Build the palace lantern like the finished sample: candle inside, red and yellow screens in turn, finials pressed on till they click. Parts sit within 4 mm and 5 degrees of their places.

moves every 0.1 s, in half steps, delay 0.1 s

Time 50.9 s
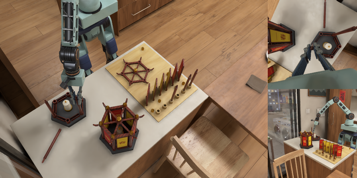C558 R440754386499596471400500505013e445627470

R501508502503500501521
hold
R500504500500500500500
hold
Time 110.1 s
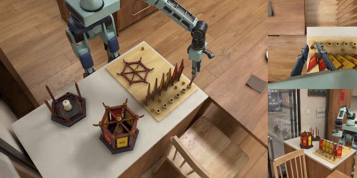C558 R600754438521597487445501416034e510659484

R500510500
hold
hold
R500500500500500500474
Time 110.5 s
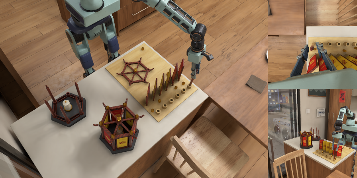C558 R600757438521597487445501416034e511661484

hold
hold
hold
hold
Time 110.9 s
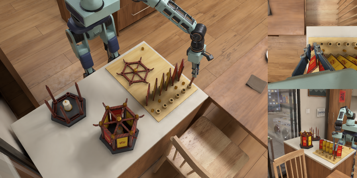C558 R600757438521597487445501416013e511661484

hold
hold
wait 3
R500486500
R500468500
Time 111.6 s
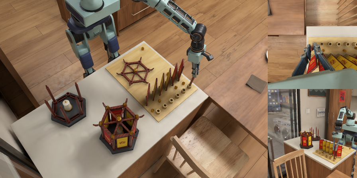C558 R600757438521597487445501416013e511661484

R498444501e487474500
R495428498e482468500
R475422490500506500500
R457422483500512500500
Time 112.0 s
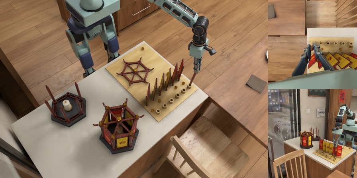C558 R599744438522597486445500416013e508655484

R441422477500516500500
R434420472501518502500
R431422471501518502500
R432422472503518501500
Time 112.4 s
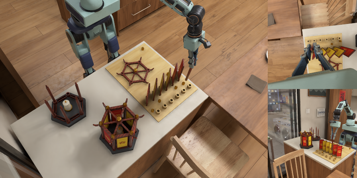C558 R586727433520597483435500424013e499641485

R429424471501518502500
R426426470500520500500
R417438475500520500500
R408454477501520502500
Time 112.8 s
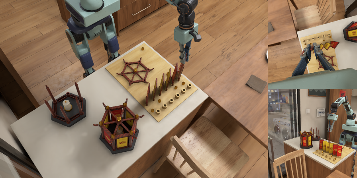C558 R570711426518597481425501434013e488629488

R398476481501522502500
R394496486501522502500
R392512491501520502500
R395522494501518502500
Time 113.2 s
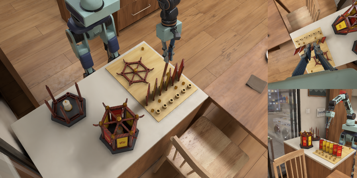C558 R548707423514597479416501446013e476619493

R395526494500518500500
R394526495500520500500
R394526495501518502500
R395526494501518502500
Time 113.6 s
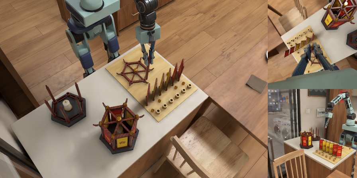C558 R525712421512597477409501459013e466612498

R395528494501518502500
R396526496501518502500e463488511
R395526497501518502500e465490510
R394526495500518500500
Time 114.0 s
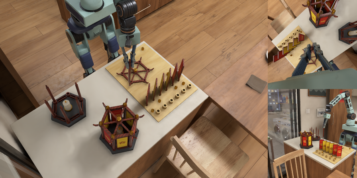C558 R502718420507597476404500471013e458609502

R395524494500518500500
R395526494501520502500
R395526494501520502500
R396526496500518500500
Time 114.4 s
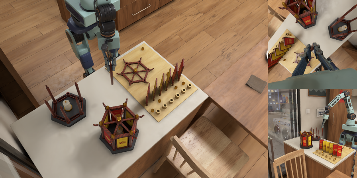C558 R479724418504597475401500485013e452608504

R396526496500518500500
R395526497501518502500
R395526494501518502500
R396526496500518500500
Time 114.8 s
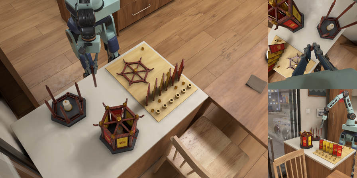C558 R457730417501597475400500499013e446608503

R394528495500520500500
R394528495498520501500
R395526494499518503500
R401526496501516502500
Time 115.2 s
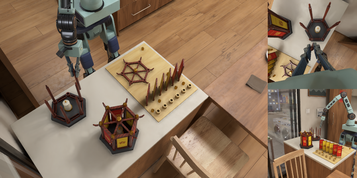C558 R434736416497597475401501513013e440610499

R419530496501514502500
R442536499500510500500
R471532498498506501500
R489526501
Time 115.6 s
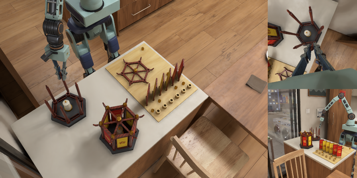C558 R418743415495597476402501522013e434613494

R498518501
hold
hold
hold
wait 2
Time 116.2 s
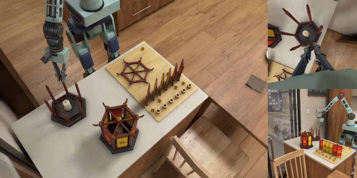C558 R417746415495597475403500522013e433615491

hold
R501504502
R501508502
R499512503
R498516501
R500520500
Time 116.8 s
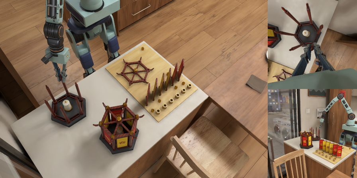C558 R417747415495597475403500522013e433615491

R500524500
R500528500
R500526500
R500514500
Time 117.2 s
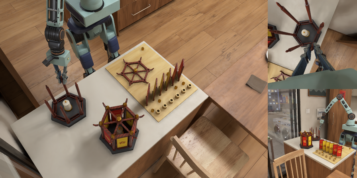C558 R417753415495597475403500522013e432618487

hold
R501506502
hold
R501506502502500499521
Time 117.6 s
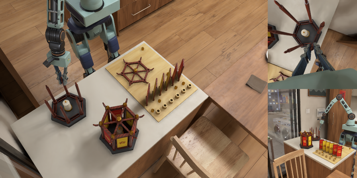C558 R417754415494597475403500522013e432618486

hold
R500504500500500500500
hold
hold
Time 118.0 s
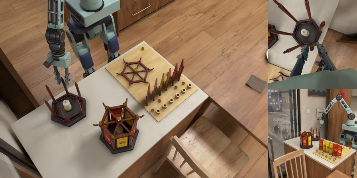C558 R417755415495597475403500522034e432619486

hold
hold
hold
hold
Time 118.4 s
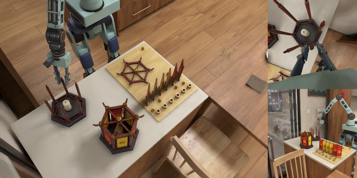C558 R417754415495597475403500522034e432618486

hold
hold
hold
R500486500
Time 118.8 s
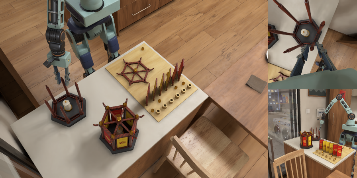C558 R417754415495597475403500522034e432618486

R500466500
R500438500
R504418498
R519420502
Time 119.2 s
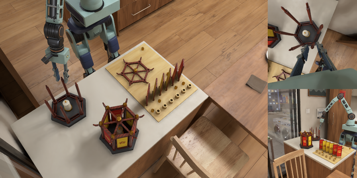C558 R417745415494597475403500522034e433615491

R539436504502498499500
R569462505506498499500e523486525
R591484506506496499500e529494511
R603496507506496499500e535496504
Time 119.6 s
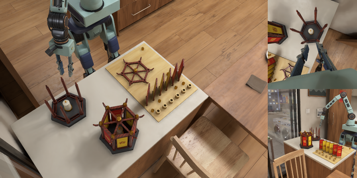C558 R428733416495597477402500521034e438610499

R606500510506496499497
R608500509506496499500
R608500509505496497500
R608500509505496497500
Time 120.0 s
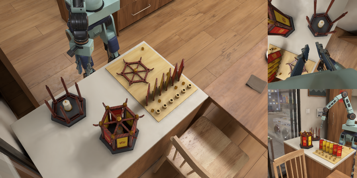C558 R451733418496598481402499518031e446609500

R606502510506496499500
R605502508506496499500
R608504509505496497500
R606506510505496497497
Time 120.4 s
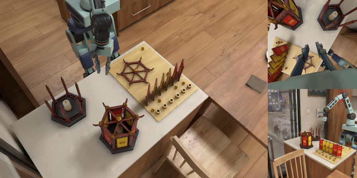C558 R475733421497599486401499515031e454611497

R606508510505496497500
R605510508505496497500
R608512509505496497500
R606514510505496497500
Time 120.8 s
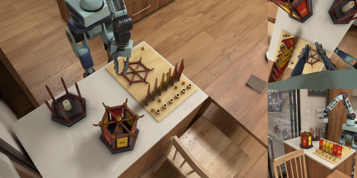C558 R498735423498599490401500512028e463615493

R606516510504496498500
R604516509504496498500
R606516510506496499497e546540472
R605516508505496497500
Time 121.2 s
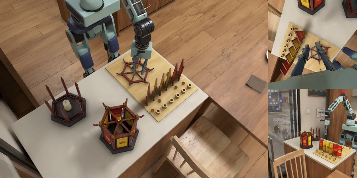C558 R521738425499600494400500510028e473621488

R605516508505496497500
R604516511505496497500
R599518509504496498500
R578524505504498498500
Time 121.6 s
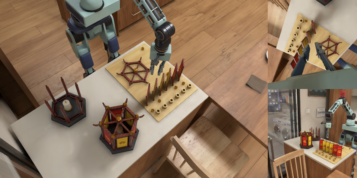C558 R543741427500600499400500507025e485632483

R553530504
R525532502
R510526502499498498500
R502516499
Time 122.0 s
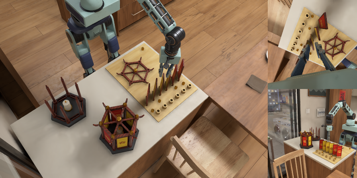C558 R553748428500600500400500506025e493641481

hold
R497502499
hold
hold
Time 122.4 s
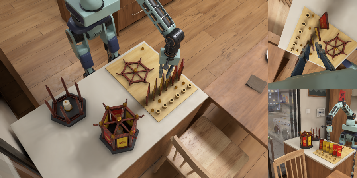C558 R553749428501600500400501506025e493642480

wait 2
R501508502
R503518501
R503528501
R500530500
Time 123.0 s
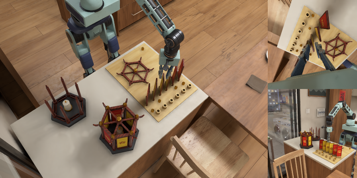C558 R554752428501600500400501506025e494642480

R498526501
R500518500
R502508499
R500502500
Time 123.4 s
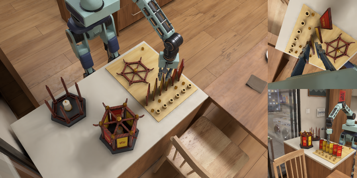C558 R554757428501600500400501506025e495645479

hold
R500500500500500500475
hold
hold
hold
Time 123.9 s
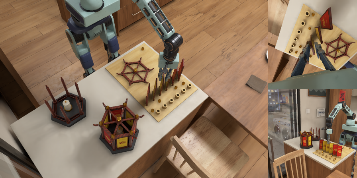C558 R554757428501600500400501506018e495645479

hold
hold
hold
hold
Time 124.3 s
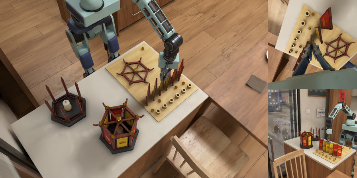C558 R554757428501600500400501506006e495645479

hold
hold
R500484500
R500466500
R500440500
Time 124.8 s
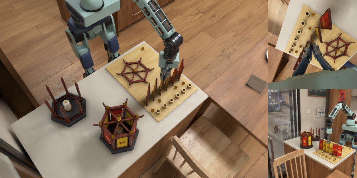C558 R554755428501600500400501505006e495645479

R500420500
R500402500
R500394500
R502392499
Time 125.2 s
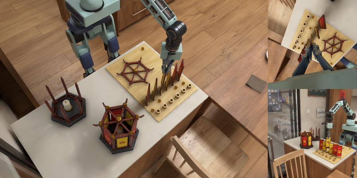C558 R554736429501600500400501505006e492637483

R500392500
R500392500
R497394499e487486506
R488402493500504500500
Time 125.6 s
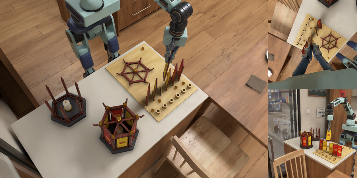C558 R554713429501600500400501505006e489631487

R469416481500506500500
R443444469502510499500
R422470457503514501500
R408490450501516502500
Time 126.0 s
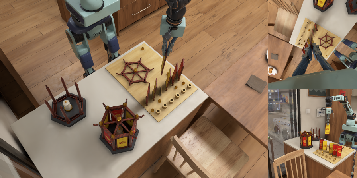C558 R545697424501600500401501511006e484628487

R406498449500516500500
R404500450500518500500
R405500448500518500500
R405502448501516502500
